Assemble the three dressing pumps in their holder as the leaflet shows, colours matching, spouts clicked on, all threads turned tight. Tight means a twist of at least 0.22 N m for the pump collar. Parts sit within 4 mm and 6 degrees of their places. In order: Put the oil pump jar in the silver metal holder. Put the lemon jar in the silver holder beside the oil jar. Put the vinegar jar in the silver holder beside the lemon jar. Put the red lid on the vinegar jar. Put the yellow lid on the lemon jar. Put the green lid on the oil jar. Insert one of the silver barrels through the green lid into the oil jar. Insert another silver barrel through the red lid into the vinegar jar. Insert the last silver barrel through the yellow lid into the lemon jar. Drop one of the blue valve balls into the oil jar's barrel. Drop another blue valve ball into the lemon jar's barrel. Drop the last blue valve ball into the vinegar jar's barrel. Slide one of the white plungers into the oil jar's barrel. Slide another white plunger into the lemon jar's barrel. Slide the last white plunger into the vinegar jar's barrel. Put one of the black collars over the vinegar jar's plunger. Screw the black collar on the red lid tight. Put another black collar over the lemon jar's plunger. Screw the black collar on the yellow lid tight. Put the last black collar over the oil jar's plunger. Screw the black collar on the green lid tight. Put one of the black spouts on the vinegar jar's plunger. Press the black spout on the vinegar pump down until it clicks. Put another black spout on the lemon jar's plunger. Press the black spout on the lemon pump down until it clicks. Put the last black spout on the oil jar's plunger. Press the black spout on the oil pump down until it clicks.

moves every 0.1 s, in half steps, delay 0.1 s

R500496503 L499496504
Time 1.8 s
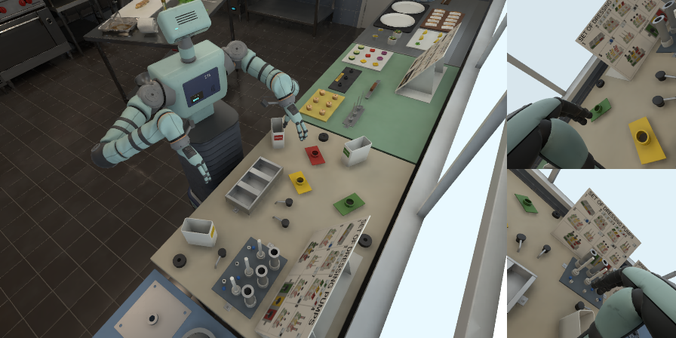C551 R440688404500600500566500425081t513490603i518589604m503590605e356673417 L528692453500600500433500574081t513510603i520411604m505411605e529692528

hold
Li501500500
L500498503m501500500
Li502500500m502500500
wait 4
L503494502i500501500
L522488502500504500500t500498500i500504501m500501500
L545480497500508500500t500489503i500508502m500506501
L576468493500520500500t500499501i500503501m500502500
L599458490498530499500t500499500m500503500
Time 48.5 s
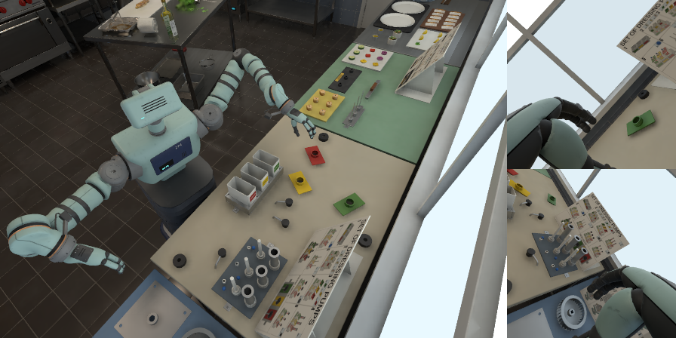C551 R390679318500600500598500478064t513501605i520577605m505577605e323687344 L541701457529593476426538556056t512495605i520424606m505427605e476663548

L553598552524466534500t500496500i500501500m500502500
L551592551519470531500t501500500m500499500
L547582547514474527500t500501500i500501500
L536570539509482520500
L526556528506490512500
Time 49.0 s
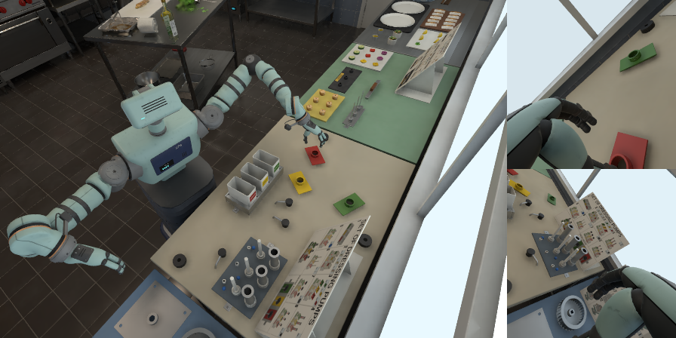C551 R390679318500600500598500478064t513501605i520577605m505577605e322687344 L555730472503600498407503536055t513494605i520426606m506427605e489668540

L517540521503494505500
L510528513502496501500
L503514505
L500502503
hold
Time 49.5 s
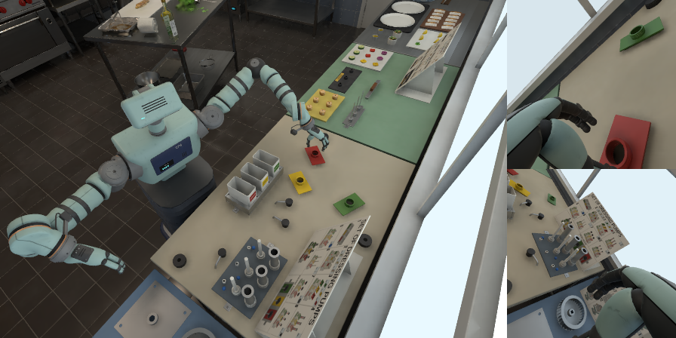C551 R390679318500600500598500478064t513501605i520577605m505577605e322687344 L558737475500600500406500533056t513495605i520426606m506426605e491670539

hold
L499516502t500498500i500501500m500503500
L499538502500498500500t500496500i500504500m500505500
L499544502m500505500
L499540502t500496500i500504500
L499522502t500498500i500501500
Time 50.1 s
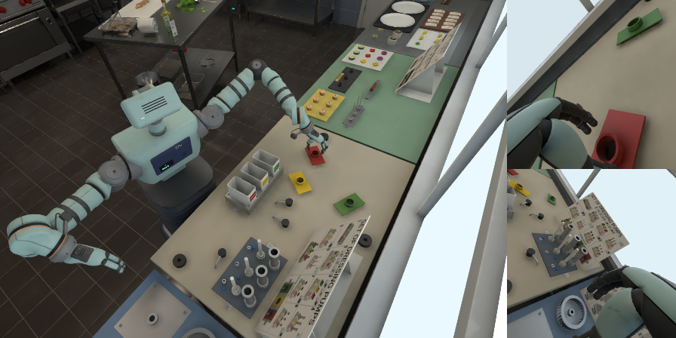C551 R390679318500600500598500478064t513501605i520577605m505577605e322687344 L558745475500600500405500532048t513491605i520430606m505431605e494673538

Lt500491499i500504499m500505499
Lt500499500i500501500m500501500
L497496500m500499500
hold
Lt500496500i500505500m500505500
L499498502m500505500
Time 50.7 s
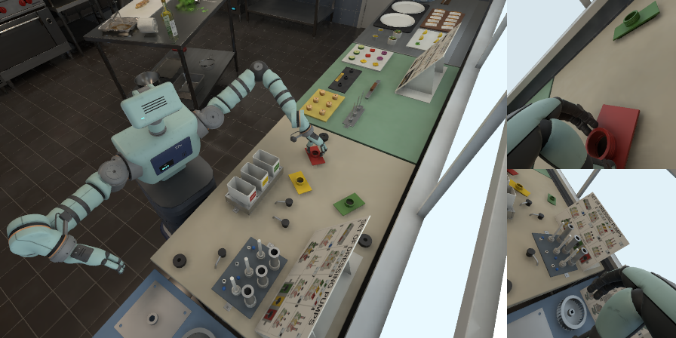C551 R390679318500600500598500478064t513501605i520577605m505577605e322687344 L558747475500600500405500532044t513488605i520432606m505433605e494673537

L499500502t500495500i500505500m500505500
Lt500495500i500506500m500505500
Lt500501500i500506500m499500500
Lt500497499i500502499m500502499
Lt501487497i499504498m500505498
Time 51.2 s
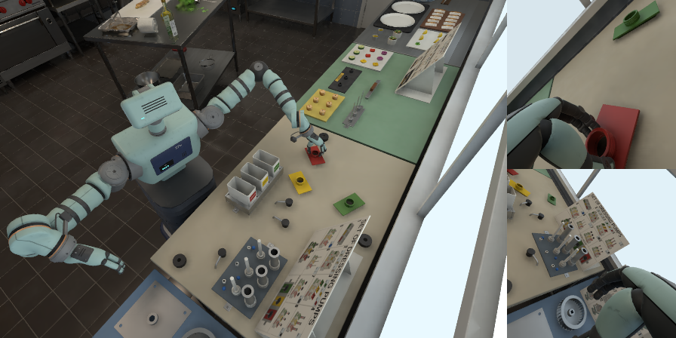C551 R390679318500600500598500478064t513501605i520577605m505577605e322687344 L558747475500600500405500532035t513486605i520439606m505438605e494673537

Lt502479495i499507498m500508497
Lt501485497i499506499m500506498
L497486500500502500500i499507499m500507498
L497462500500504500500
L491436495500514500500
